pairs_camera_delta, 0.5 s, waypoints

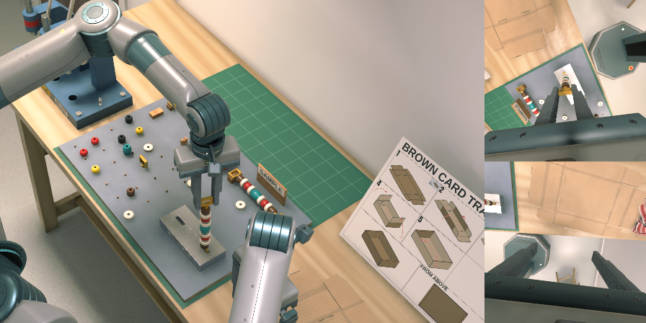R 32 292 1376, -6 68 74, 54 64 -54, 128. L -79 85 1632, -5 67 74, -94 21 -26, 29. Base. Camera 1480, 5 -67 -74

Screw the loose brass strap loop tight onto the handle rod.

R: position x=+0 y=+0 z=+0 rotation rx=+0.0 ry=+0.1 rz=-0.1 | L: position x=-1 y=+0 z=+0 rotation rx=-3.6 ry=+43.2 rz=+47.9 grip=-29 | base forward=+1 left=+0 turn_left=+0.0
